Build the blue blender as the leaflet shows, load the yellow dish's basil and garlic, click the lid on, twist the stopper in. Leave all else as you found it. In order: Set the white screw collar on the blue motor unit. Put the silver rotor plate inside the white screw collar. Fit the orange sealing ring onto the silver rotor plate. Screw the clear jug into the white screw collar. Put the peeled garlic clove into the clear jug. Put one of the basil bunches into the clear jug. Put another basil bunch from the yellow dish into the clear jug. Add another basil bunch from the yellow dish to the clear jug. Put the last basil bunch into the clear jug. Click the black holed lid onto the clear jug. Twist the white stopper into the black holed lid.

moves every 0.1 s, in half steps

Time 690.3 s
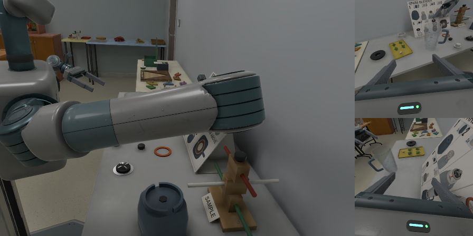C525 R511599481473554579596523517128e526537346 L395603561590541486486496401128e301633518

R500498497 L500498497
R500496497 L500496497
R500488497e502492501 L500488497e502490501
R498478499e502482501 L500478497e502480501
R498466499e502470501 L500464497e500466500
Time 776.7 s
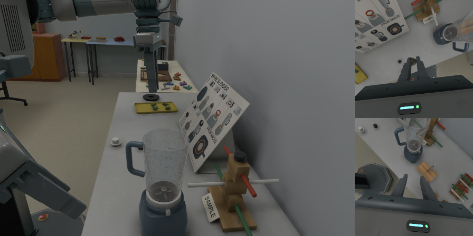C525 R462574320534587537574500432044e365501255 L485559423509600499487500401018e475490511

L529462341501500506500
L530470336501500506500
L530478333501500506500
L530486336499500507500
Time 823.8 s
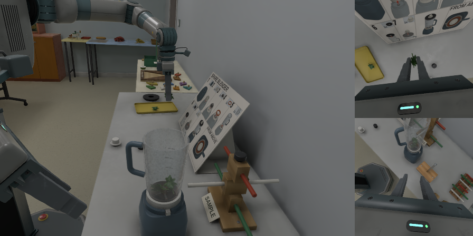C525 R462573320534587537574500432044e365501255 L494591494507600501509500400020e443505562

L500424348499500502500e596466405
L499424347
L501424346499500504500
L501424346
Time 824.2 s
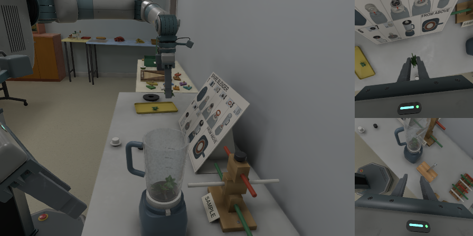C525 R462573320534587537574500432044e365501255 L495579469506600501509500400020e458500546

L500426348
L499426349e571458372
L499430349499500502500e564458364
L499434352e556458362
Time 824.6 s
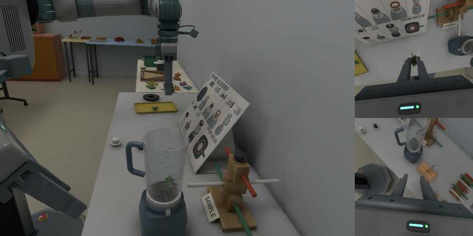C525 R462573320534587537574500432044e365501255 L495567444504600501509501400020e470493526

L499442352499500502500e547464363
L500448351499502502500
L500454345499502502500
L501462338497500503500
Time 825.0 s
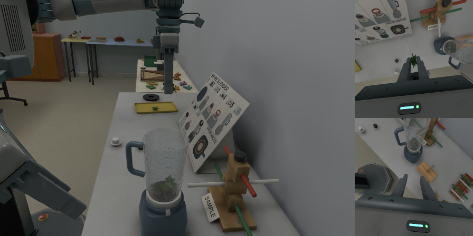C525 R462574320534587537574500432044e365501255 L496558420503600501509501400020e477487503

L500470329
L501478328499500502500
L500488329499500502500
L500496335
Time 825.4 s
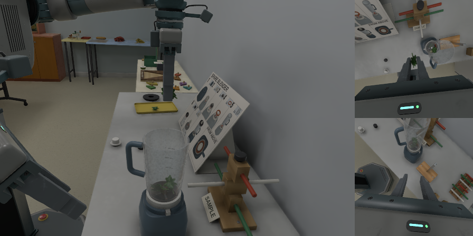C525 R462574319534587537574500432044e365501255 L496555392501600501509501400020e479486475

L500506342
L500526371
L499550403498500499500
L500576443
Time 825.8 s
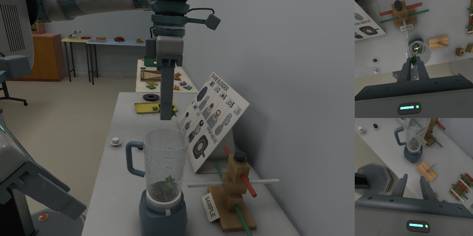C525 R462574319534587537574500432044e365501255 L496558369500600501509501400020e476489452

L503596471
L502610491
L501616498
L499618502
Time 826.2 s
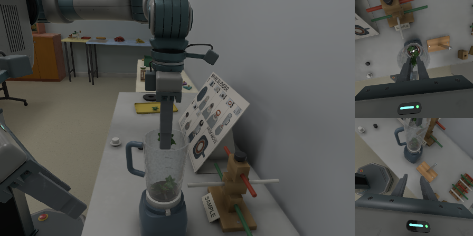C525 R462573320534587537574500432044e365501255 L497575365500600501509501400020e476499447

L497616500
L496596502
L497572503
L499540504
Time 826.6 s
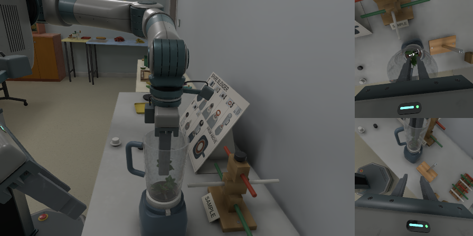C525 R462574319534587537574500432044e365501255 L497591365500600501509501400020e475509446

hold
hold
L497500503
hold
hold
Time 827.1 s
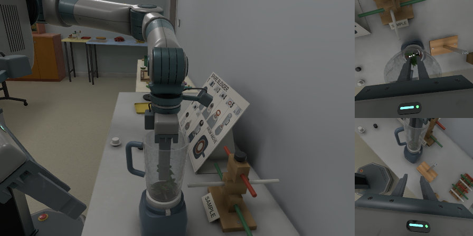C525 R462574320534587537574500432044e365501255 L497594365501600500509500400020e475511446

hold
hold
L498498506
hold
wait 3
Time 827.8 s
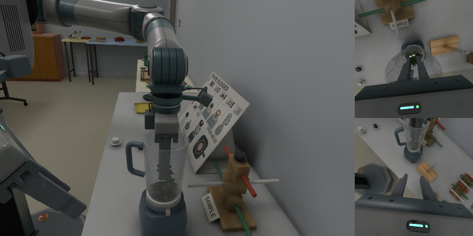C525 R462574320534587537574500432044e365501255 L497594365501600500509500400020e475511447

L497496503500500500514
hold
hold
hold
